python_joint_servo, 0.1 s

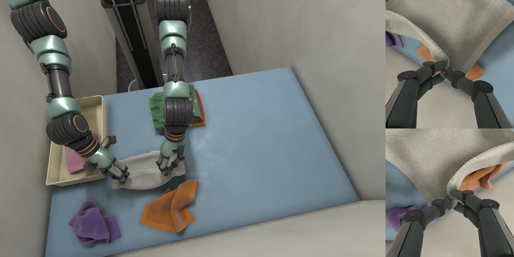R joints 49 -10 32 5 -51 -62, 743 -71 128, 47 24 -85, 30 86 41, 0, tips 0 -4 144, 12 9 146, -12 11 146. L joints 50 -8 31 8 -55 -64, 742 105 127, 43 -23 -87, -32 86 -38, 0, tips 0 -1 143, 12 -13 147, -12 -16 144. Torso joints 801. Base. Camera 880 153 760, -39 8 -92, 19 98 0
right.servo_j([0.853, -0.183, 0.559, 0.093, -0.897, -1.085])
right.gripper.move(0.000)
right.move_thumb(0.000, -0.004, 0.144)
right.move_index(0.012, 0.009, 0.146)
right.move_middle(-0.012, 0.011, 0.146)
left.servo_j([0.878, -0.132, 0.538, 0.134, -0.952, -1.117])
left.gripper.move(0.000)
left.move_thumb(0.000, -0.001, 0.143)
left.move_index(0.012, -0.013, 0.147)
left.move_middle(-0.012, -0.016, 0.144)
torso.move(0.801)
base.move(0.000, 0.000, 0.000)

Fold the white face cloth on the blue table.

right.servo_j([0.861, -0.182, 0.541, 0.095, -0.889, -1.086])
right.move_thumb(0.000, 0.023, 0.127)
right.move_index(0.012, -0.012, 0.135)
right.move_middle(-0.012, -0.010, 0.136)
left.servo_j([0.886, -0.131, 0.520, 0.136, -0.944, -1.118])
left.gripper.move(0.001)
left.move_thumb(0.000, -0.023, 0.127)
left.move_index(0.012, 0.012, 0.135)
left.move_middle(-0.012, -0.001, 0.138)
base.move(0.006, 0.000, 0.000)
